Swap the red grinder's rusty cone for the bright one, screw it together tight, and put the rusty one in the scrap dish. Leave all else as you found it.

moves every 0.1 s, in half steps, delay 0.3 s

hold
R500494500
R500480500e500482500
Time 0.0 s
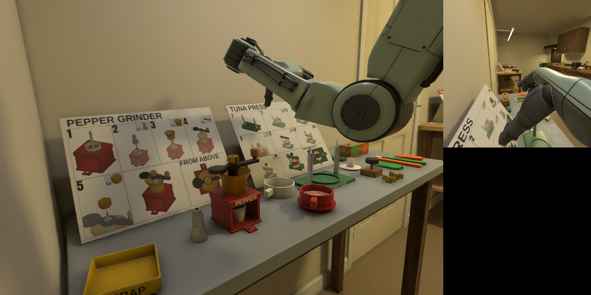C511 R555499459525569567592462505115t519487648i527625649m505626650r484626645e564508354

R500468500e501464499
R500464500e501460499
R501474499e501472499
hold
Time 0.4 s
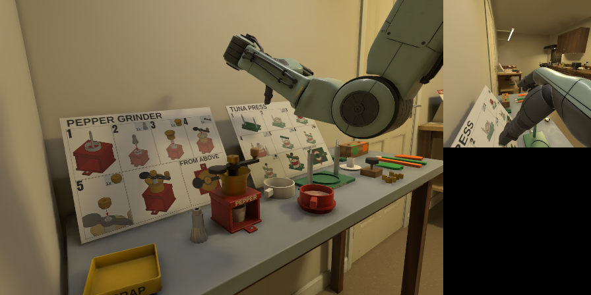C511 R555497459525569568592462505115t519487648i527625649m505626650r484626645e563507355

hold
hold
hold
hold
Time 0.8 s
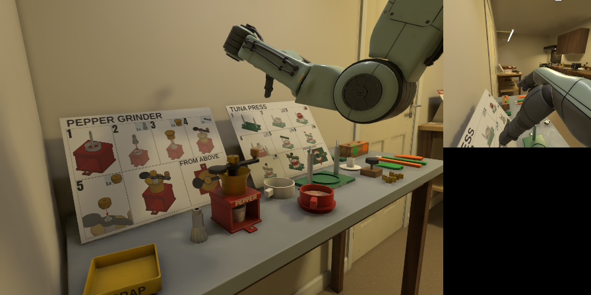C511 R555492458525570567592462505115t519487648i527625649m505626650r484626645e564501354

hold
Ri501500500r500497500
Ri502500500m501500500r500471500
Ri503500500m502500500r501436480
Rm503500500r502431450
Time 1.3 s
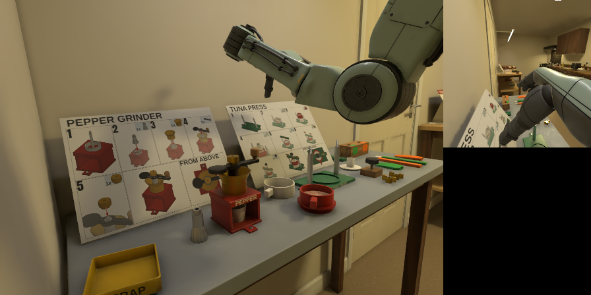C511 R555492458525569568592462505115t519487648i527625649m505626650r484626645e564501354

Rr503454442
Rr502484458
Rr501497483
Rr500499492
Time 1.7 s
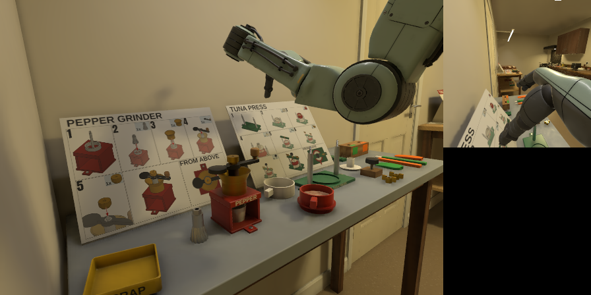C511 R555492459525569568592462505115t519487648i530625649m508626650r485555612e564501354

R499500499500498500500t500502501i500495501m500498500r500501495
R493504490497492497500t500505501i500492501m500494500
R486506478493484496500t500509501i500490500m500491500
R478510468490478493500t500511501i500490500m500490500
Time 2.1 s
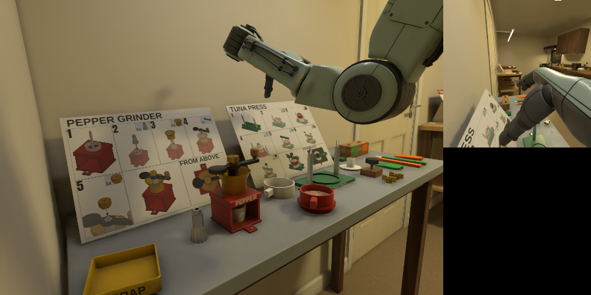C511 R555492459525569568592462505115t519487647i530625649m508626650r487548583e564501354

R475512459489472492500t500510501i500490500m500489500
R473514456487468490500t500506500i500490500m500489500
R471514458487468490500t500504499i500489500m500489500
R471514458487470490500t500502498i501489500m500489500
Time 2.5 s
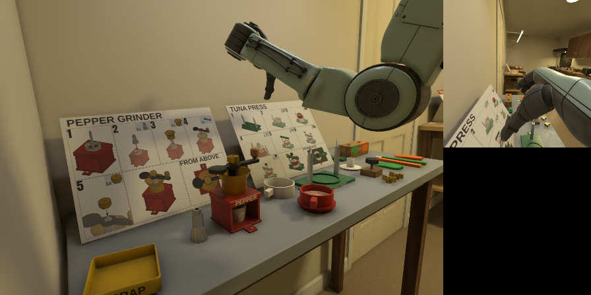C511 R552493454520572567590460517102t519494648i530613650m508617650r487549580e566503349

R471514458486470492500t500506499i501489500m500489500
R470514459486468492500t500509500i500495500m500489500
R471514458487468490500t500510500i500495500m500495500
R471514458487468490500t500511500m500496500
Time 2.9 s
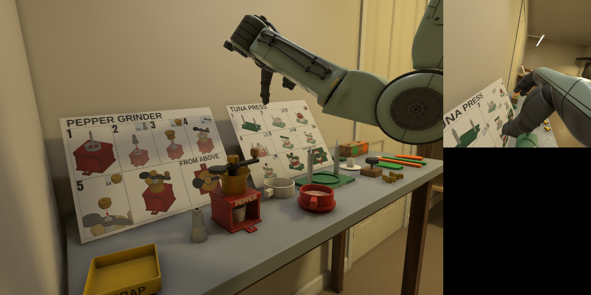C511 R544497443509578562578456545078t520503649i531598650m508601650r487549580e572507339

R471514458486468492500t500499500i500499500m500499500
R470514459487468493500t500513499i499492499m500491498r500500498
R471514461487468493500t500501500i500499500m500499500r500499500
R470514459486468492500t500505500
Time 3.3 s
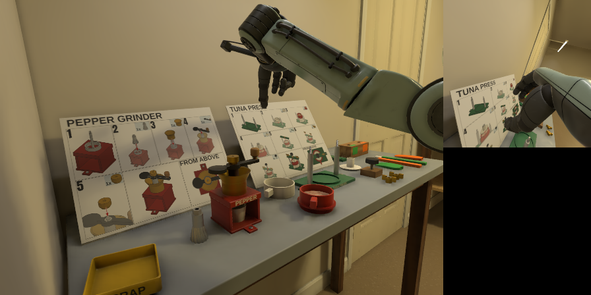C511 R537500433501584555561456566059t520515649i531592650m508593650r487549580e578509332

R470512459487468490500t500501500r500500501
R470514459487468490500t500502500i500502500
R470514459486468492500
R470514459486470492500
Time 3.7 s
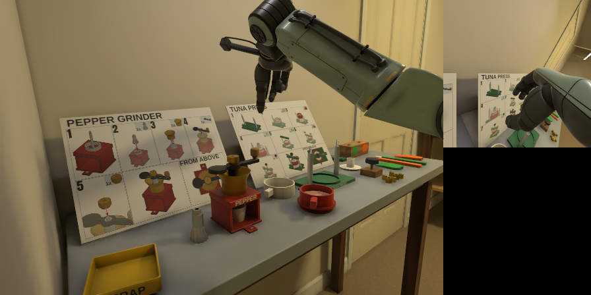C511 R531503425495588546542460581052t520519649i531590650m508591650r487548579e584510327

R470514459486470492500
R470514459486468492500
R470514459486468492500
R470514459486468492500
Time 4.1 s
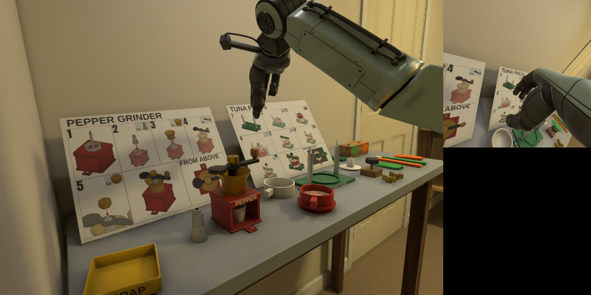C511 R523507414492594534515467593052t520521649i531592650m508592650r487549580e587510324

R468514461486468492500
R467514459486468492500
R467514459486468492500
R467514459486468492500
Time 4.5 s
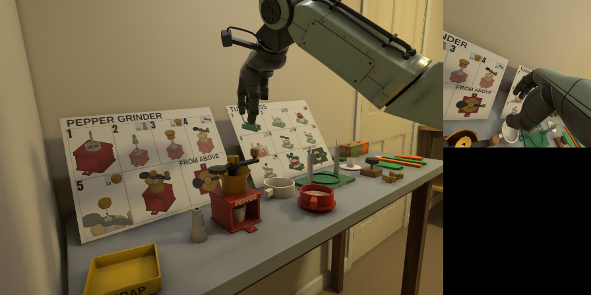C511 R516510404491597522490477597052t520521649i531592650m508592650r487549580e588510323

R468514461484470490500
R468514461486470492500
R471514464487470493500
R477510472490478493500
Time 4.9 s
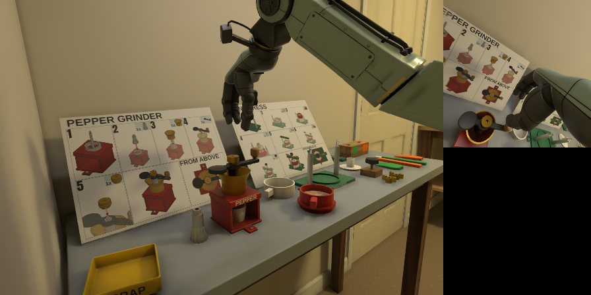C511 R510513396494599512468487594052t520521649i531592650m508592650r487549580e587510324

R483506480493486496500
R493504490496492499500
hold
hold
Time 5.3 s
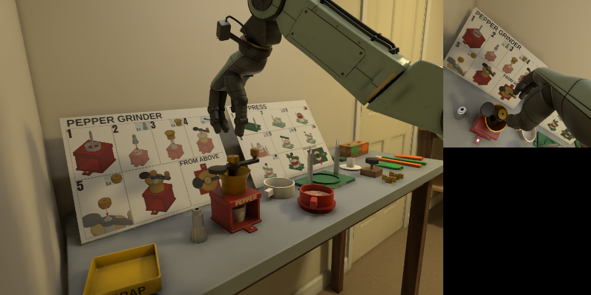C511 R504516387500600502447499585052t520521649i531592650m508592650r487549580e583510326

R500498500
R501504499t500502500i500498500m500498500
R507522496t500506500i500494500m500494500
R510540493t500509500i500491500m500491500
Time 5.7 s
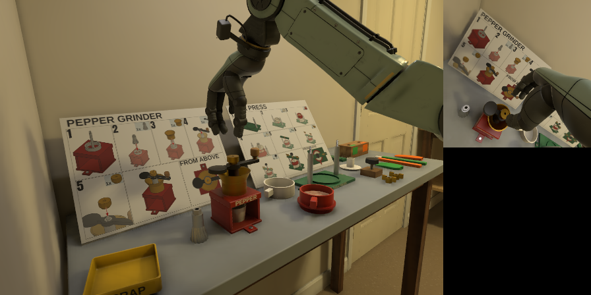C511 R503517386500600500445500584052t520521649i531592650m508592650r487549580e583510327

R510552493t500511500i500489500m500489500
R507558496t500511500i500489500m500489500
R503550500t500510500i500489500m500489500
R500534500t500505500i500495500m500495500
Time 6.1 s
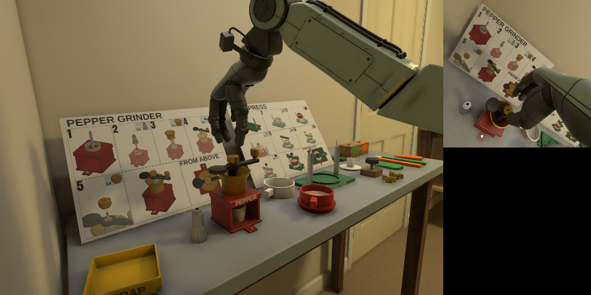C511 R504521385500600500445500584042t520526649i531586650m508587650r487549580e586510324

R500516500t500499500i500499500m500499500
Rt502520493i498491496m500492496r500500498
Rt505538484i497481493m499483492r500500496
Rt506545478i497477491m499479489
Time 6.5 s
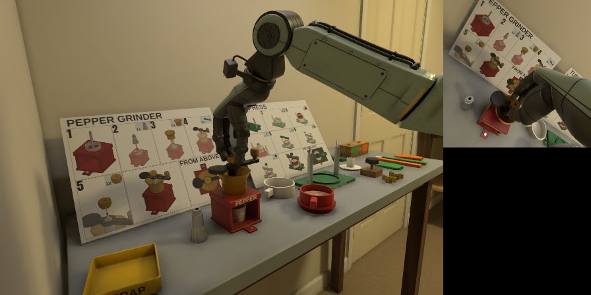C511 R505532385500600500445500584021t519535649i531575650m508575650r487549580e592510321

Rt507546477i496476490m498479489r500500496
R499498501500494500500r500500497
R497498500500474500500t508542480i496478491m498480490r500500497
R497498500500456500500t508538482m501486493r500501497
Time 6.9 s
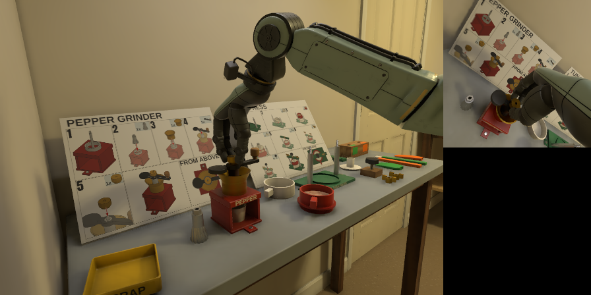C511 R505532385500600500445500584017t519538648i531574650m508573649r487549576e592510321

R497498500500448500500t507535484i497478492m502490495r500501497
R494498497500444500500t504532486i496481493m501494497r500501497
R493498496500442500500t502529488i496482493m501496498r500501497
R493498496499442501500t500526490i497481494m501498499r500501497
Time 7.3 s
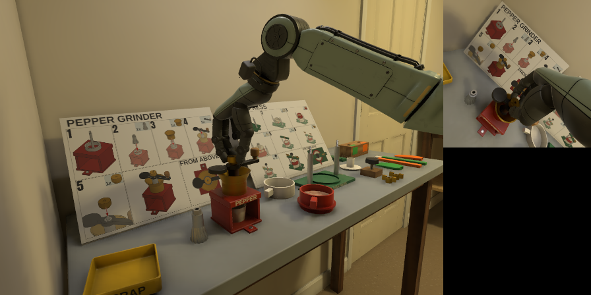C511 R506532385500600500432500573013t520539647i532576650m506567647r487549573e593510320

R494500494499444501500t499525490i497480493r500501498
R494500494499444499500r500501498
R496500493499442499500t502524491i497481494
R497498494499448499500
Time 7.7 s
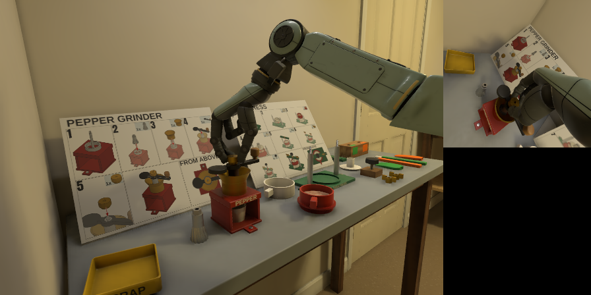C511 R506532386500600500406500534014t522539647i531577650m507568647r486551568e590510322

R497498494500470500500t506526490i497482494m500493497
R500500494500490500500
hold
hold
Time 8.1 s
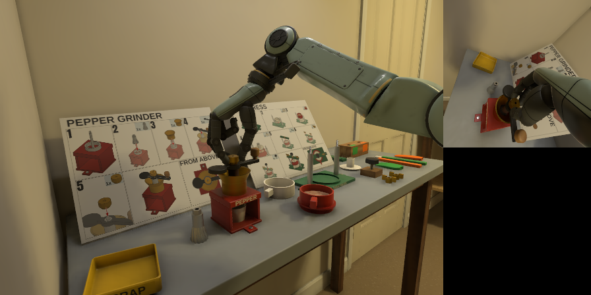C511 R505532386500600500400500497014t517539647i531575650m507570648r486551567e585510329

R499500499500500500500
Rt508526491m501494498
hold
R500500497
R500500500500500500500
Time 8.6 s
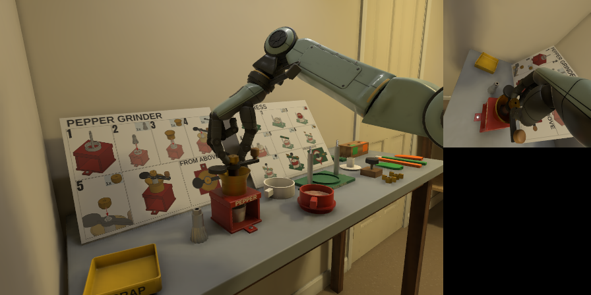C511 R505532386499600501400499495014t517539647i532575650m507570648r486551567e584509330

hold
hold
hold
R500500500
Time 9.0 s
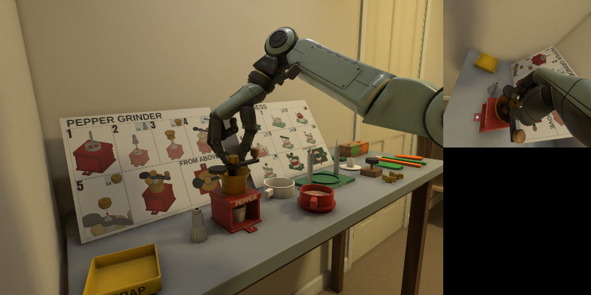C511 R505532386499600501400499495014t518539648i532575650m508570648r486551567e584509330

Rt507526490i496481493m500495498
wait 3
R499500496499490499500t504514496i498490497m500498499
R498500493500480497500t499500500i500499500m500499500
R500500492500476497500t500499500i500501500m500501500
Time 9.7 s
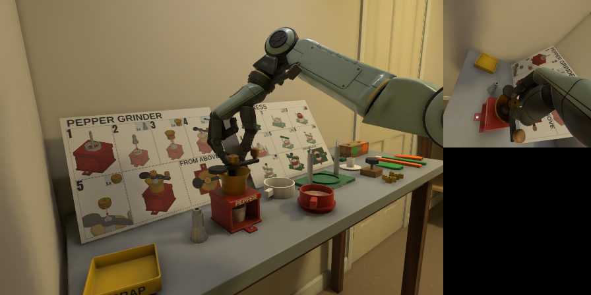C511 R505532386499600501400499495014t518539648i532575650m508570648r486551567e584509330

R501500493499476499500
R501500493499476499500t501500500i500501500m500501500
R501500493499478499500t501500500i500501500m500502500
R498498493t502496500i500505500m501506500r500500501
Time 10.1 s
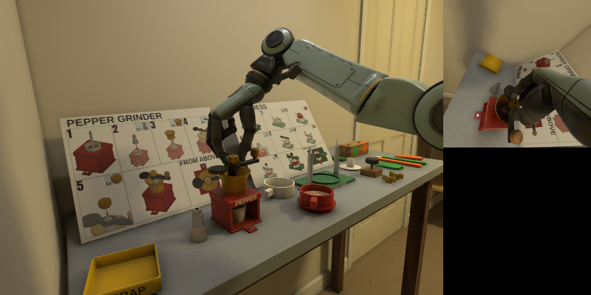C511 R505532386500600501401500486016t518537648i532576650m507570648r486551567e582509333

R493498493500496500500t503492500i499508500m501513501r500498506
R490498493500498500500t503488500i499510500m501518501r500497509
R486498497500500500500t502487500i499508500m500513501r500498509
R475500512500508500500t501493500m500506501r500499506
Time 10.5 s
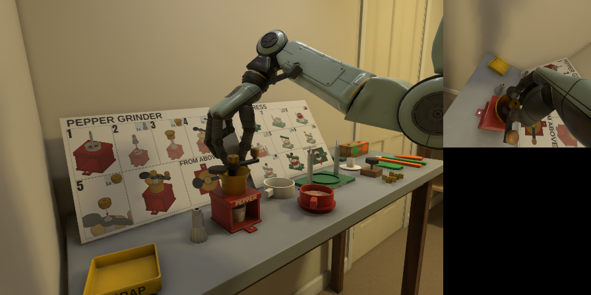C511 R505532385500600500405500470022t517534648i532578650m507573648r486551567e580508336

R462500522500516500500t500499500r500500504
R455500515499520501500t499503500m500499500
R455500498499520501500t500506500m500499500
R466498478501520501500t501508500r500500501
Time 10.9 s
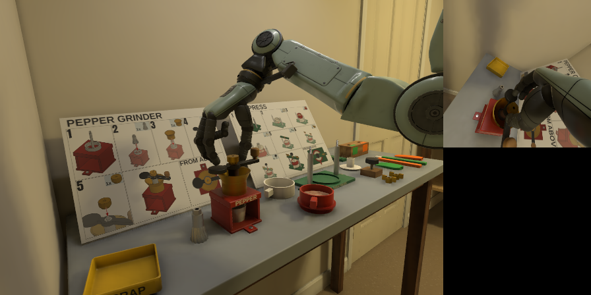C511 R501532385501600500404501472050t520520648i531588650m508590649r487549577e578508337

R483498466501520501500t504509500
R507500465501520501500t506506501
R529502470500520500500t507501501
R544502490500520500500t506497501
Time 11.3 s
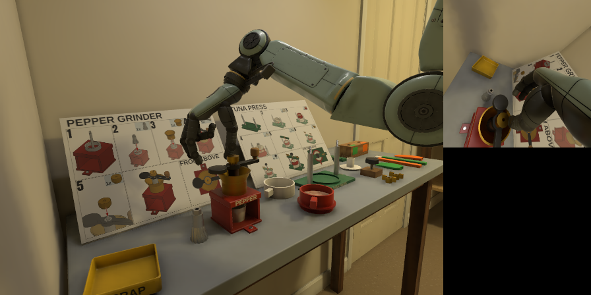C511 R492532386501600500401501486048t514521648i531589650m508589650r487548579e576508338

R547502509500520500500t504493501
R537502528500520500500t499490501
R522502544500520500500t496490501
R498502548500520500500t492493500
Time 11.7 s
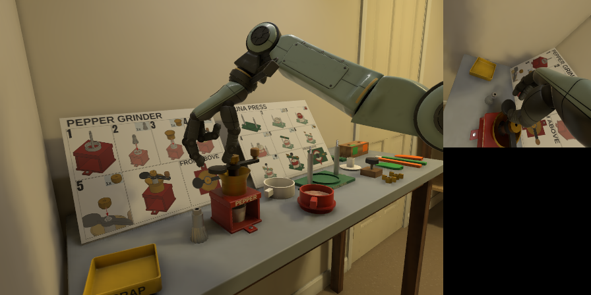C511 R496531381500600500400500501037t523533648i531589650m508589650r487548580e582509330

R475500543500520500500t491498500
R461500526503520500500t493503499
R456500505503520500500t496507499
R466498483501520501500t500509499
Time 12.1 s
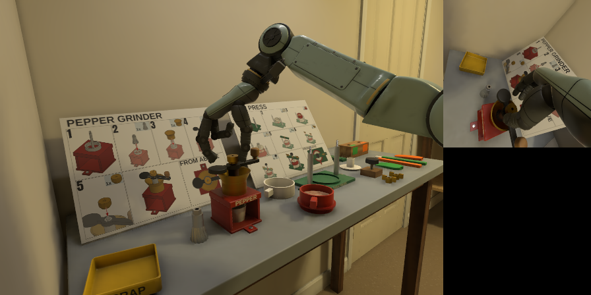C511 R501532387500600500401500515050t526520649i531589650m508589650r487548580e583509330

R483498469501520501500t504508500
R508500463500520500500t508505500
R528502466500520500500t508499501
R544504481500520500500t508493502
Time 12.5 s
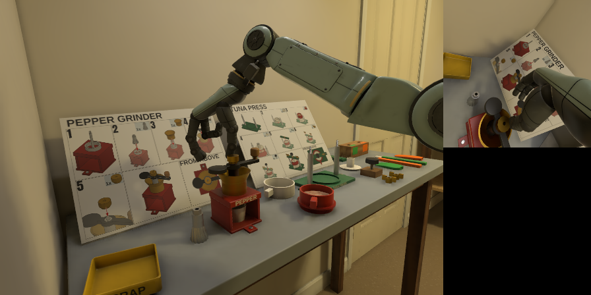C511 R493532391500600500405500531048t512522648i531589650m508589650r487548580e580509332

R551504499500520500500t504488502
R544504523500520500500t498486502
R529502542500520500500t494488501
R505500549500520500500t492494500
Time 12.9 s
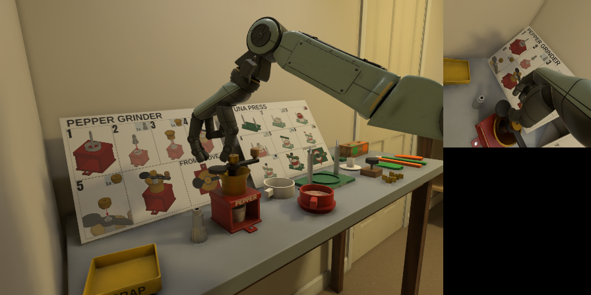C511 R496531385500600500411500545035t524535647i531589650m508589650r487548580e586510326

R482500544500520500500t492500500
R466500529501520499500t495504500
R462498508501520499500t499508500
R469498486500520500500t503510500
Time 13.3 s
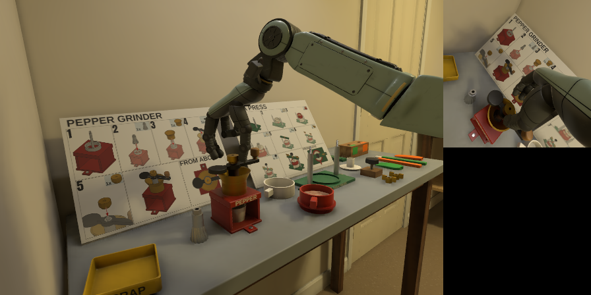C511 R502532391500600500419500558054t522516649i531589650m508589650r487548580e587510325

R481500468501520501500t508508500
R504502459500520500500t510503500
R524502459500520500500t510496501
R542504474500522500500t506490502
